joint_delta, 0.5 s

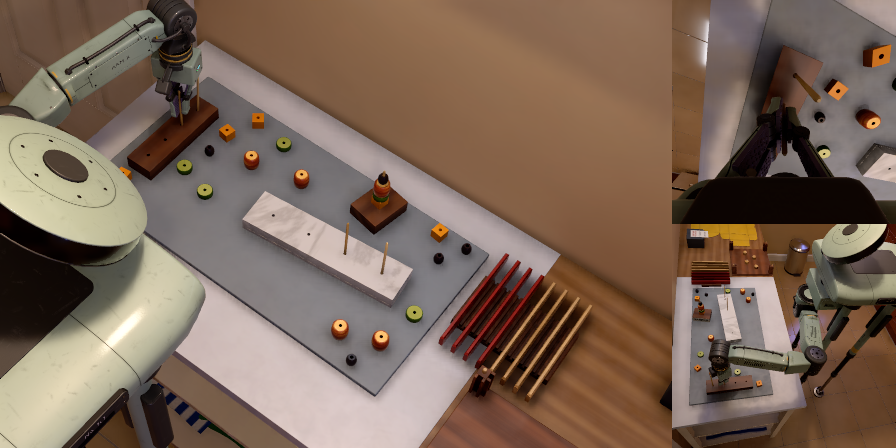R joints -83 102 82 93 -102 -97 -34, 661 301 97, 0 0 -100, 37 -93 0, 4. Torso joints 592. Base. Camera -278 -679 1649, 48 30 -82, 60 -80 6

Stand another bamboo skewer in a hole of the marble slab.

R505524473494475474490496 B500500500
